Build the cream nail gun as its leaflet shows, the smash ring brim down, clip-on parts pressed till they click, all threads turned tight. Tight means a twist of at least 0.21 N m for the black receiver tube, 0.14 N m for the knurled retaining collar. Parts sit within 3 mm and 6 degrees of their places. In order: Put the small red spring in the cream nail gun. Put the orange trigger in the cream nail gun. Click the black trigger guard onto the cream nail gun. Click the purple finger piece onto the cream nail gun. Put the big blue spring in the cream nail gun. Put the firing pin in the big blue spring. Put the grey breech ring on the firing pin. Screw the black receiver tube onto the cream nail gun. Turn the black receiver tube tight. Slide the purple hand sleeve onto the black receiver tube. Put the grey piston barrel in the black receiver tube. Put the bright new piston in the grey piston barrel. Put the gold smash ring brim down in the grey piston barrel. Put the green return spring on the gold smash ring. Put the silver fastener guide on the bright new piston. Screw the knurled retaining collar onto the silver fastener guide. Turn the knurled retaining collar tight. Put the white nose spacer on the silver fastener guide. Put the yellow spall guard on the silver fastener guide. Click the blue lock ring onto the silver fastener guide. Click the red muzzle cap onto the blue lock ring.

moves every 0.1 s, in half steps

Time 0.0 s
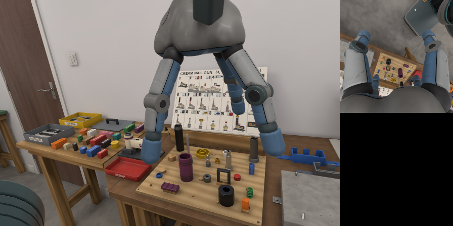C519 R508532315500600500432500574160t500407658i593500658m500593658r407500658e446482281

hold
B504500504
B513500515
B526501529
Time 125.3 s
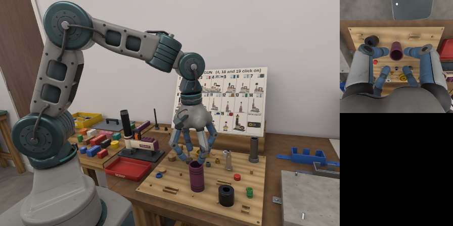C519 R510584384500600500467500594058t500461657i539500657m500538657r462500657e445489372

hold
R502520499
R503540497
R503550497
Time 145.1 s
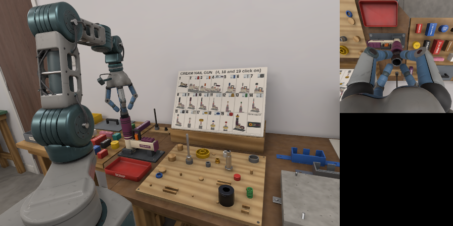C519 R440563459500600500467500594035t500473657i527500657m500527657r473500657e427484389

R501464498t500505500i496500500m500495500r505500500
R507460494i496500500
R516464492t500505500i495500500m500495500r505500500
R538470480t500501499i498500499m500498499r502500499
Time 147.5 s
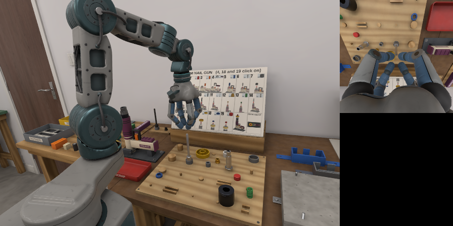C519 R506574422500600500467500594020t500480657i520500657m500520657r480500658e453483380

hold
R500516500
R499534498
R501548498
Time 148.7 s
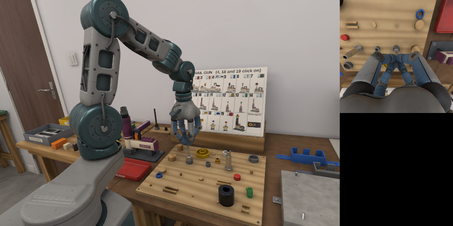C519 R506591422500600500467500594006t500488658i513500658m500513658r487500658e460485385

Rt500501499i499500499m500499499r501500499
Rt500505497i494500496m500493496r507500496
Rt500508495i488500493m500487493r513500493
Rt500511494i484500491m500484491r516500491
R498486501i485500492e488500501
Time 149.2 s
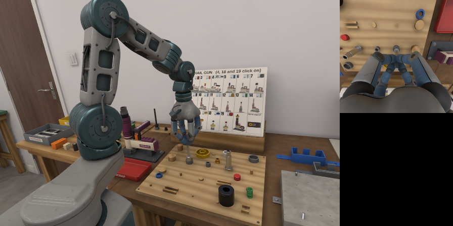C519 R506591422500600500467500594004t500489657i512500657m500512657r489500657e460485385

R498462501i486500492
R487436507
R475414515
R459404523
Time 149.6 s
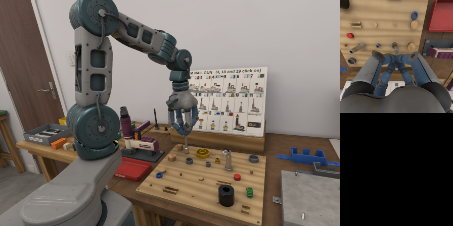C519 R503579424500600500467500594004t500489657i511500657m500512657r489500657e453483382

R444406529
R437412535
R432418539
R428422542
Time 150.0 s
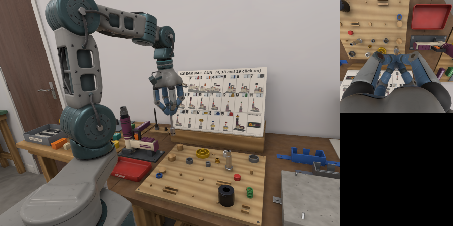C519 R491560430501600500467500594004t500489657i511500657m500512657r489500657e442482378

R424426543
R422428543
R420430544
R420432544
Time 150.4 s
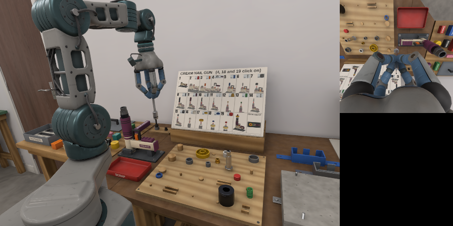C519 R474545439501600500467500594003t500489657i511500657m500512657r489500657e437482377

R421434546
R419438546
R417442547
R415454547
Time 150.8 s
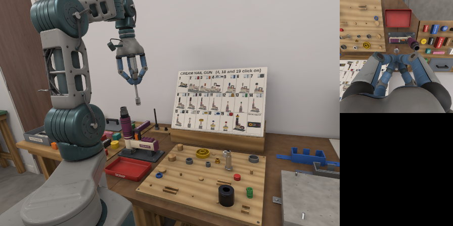C519 R457532449501600500467500594003t500489657i511500657m500512657r489500657e434482382

R415470547
R426486542
R444500531
R464510520
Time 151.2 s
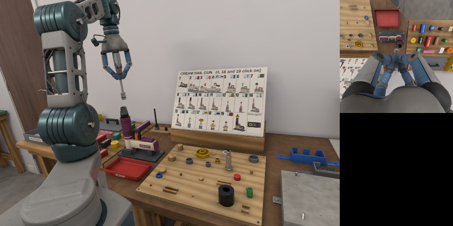C519 R442528458501600500467501594003t500489657i511500657m500512657r489500657e430484390

R482518509
R495518503
hold
hold
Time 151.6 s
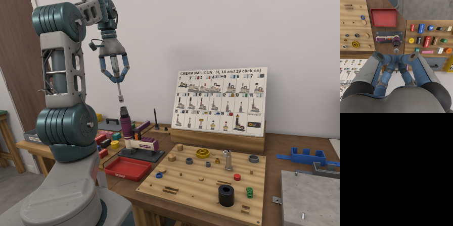C519 R439531459500600500467500594003t500489657i511500657m500512657r489500657e429484390

hold
hold
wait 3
R500508500
R502516501
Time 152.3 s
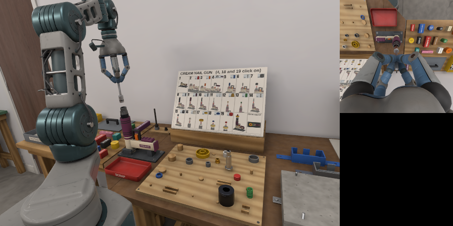C519 R439532459500600500467500594003t500489657i511500657m500512657r489500657e429484390

R502520501
R502520501
R500518500
R500518500
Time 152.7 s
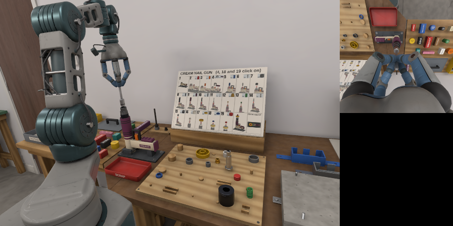C519 R440536459500600500467500594003t500489657i511500657m500512657r489500657e429484389

R500524500m500484491
R500530500
R499540498
R499548498
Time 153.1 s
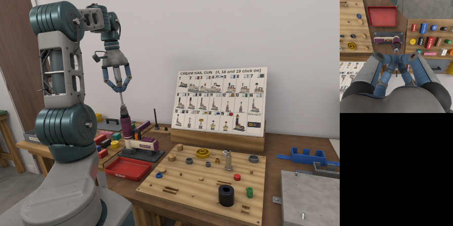C519 R440543459500600500467500594003t500489657i511500657m500512657r489500657e428484388

R499552498
R499550498
R499540498
R499530498
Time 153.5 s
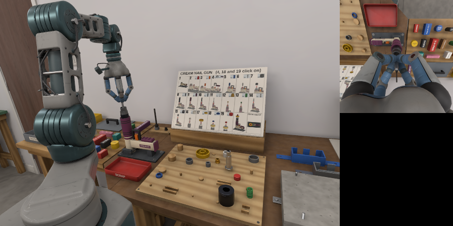C519 R439553459500600500467500594003t500489657i511500657m500512657r489500657e427484388

R502524499
R502518499
R500510500
hold
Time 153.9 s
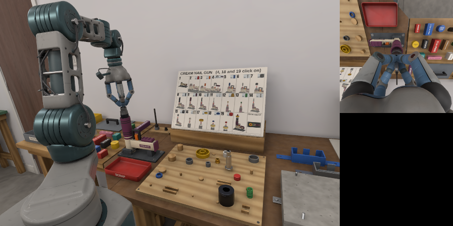C519 R440557459500600500467500594003t500489657i511500657m500512657r489500657e427484388

hold
hold
R500500500t500505498i493500497m500492496r508500496
R500502500t500499500i501500500m500499500r501500500
Rt500498500i502500500m500502500r498500500
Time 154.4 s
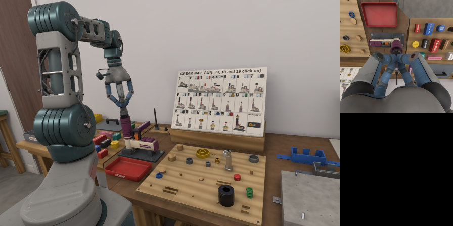C519 R439558459500600500467500594006t500488658i513500657m500513658r488500658e427484388

Rt500496500i504500500m500504500r496500500
Rt500492499i507500499m500508499r492500499
Rt500493500i507500500
Ri504500500r495500500
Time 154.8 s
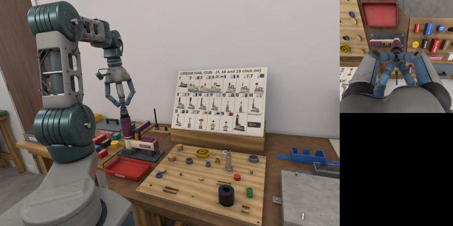C519 R439558459500600500467500594020t500480657i519500657m500520657r481500657e427484388

Rm500502500
R500486500500502500500t500497500i504500500m500503500r496500500
R500464500500504500500
R503446497500506500500
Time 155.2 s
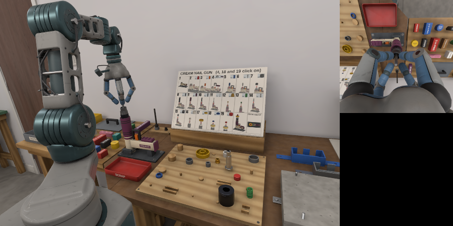C519 R439553459500600500469500595026t500477657i523500657m500523657r477500657e427484388

R509440496500510500500
R522446490500514500500
R539462484500516500500
R561482474500514500500
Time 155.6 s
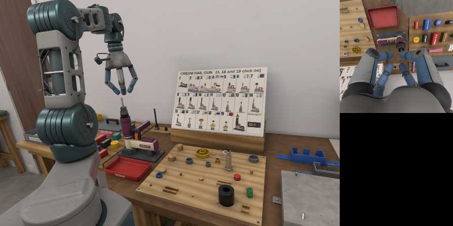C519 R445543456500600501478500598027t500477657i524500657m500523657r476500657e429483386

R584500466498514501500
R595516461498516501500e523498486
R598530458500516500500e521498486
R596538456500516500500
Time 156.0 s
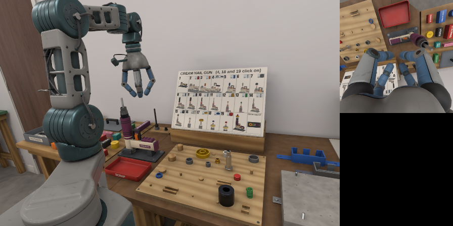C519 R465547448500600500489500599027t500477657i524500657m500523657r476500657e434483383

R597542458500516500500
R597544460500516500500
R595546461499516498500
R593546459499516498500
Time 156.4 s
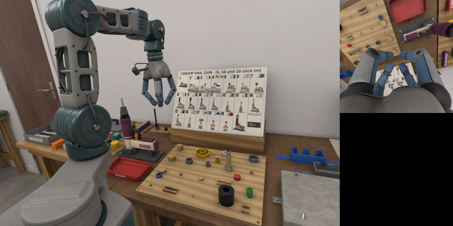C519 R486557439500600500501500600027t500477657i524500657m500523657r476500657e441483382

R593548459500514500500
R593550459500514500500
R593550461499516498500
R591550460499516498500
